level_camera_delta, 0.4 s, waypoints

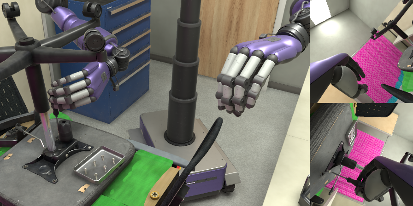R -369 691 1150, -93 22 -28, 27 -9 -96, 26, tips 27 55 217, 37 106 219, 7 109 219, -22 103 212, -48 107 191. L 226 483 796, -34 83 -43, 73 53 43, 30, tips 26 -54 218, 37 -110 219, 7 -110 219, -22 -111 213, -48 -115 191. Camera 1605, 1 52 86, 100 -2 0

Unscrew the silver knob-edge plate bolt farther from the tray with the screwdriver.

R502503499500503500485t504528491i499480493m500496498r500497499l500501500 L500500500500500500501t500500500i500500500m500500500r500500500l500499500
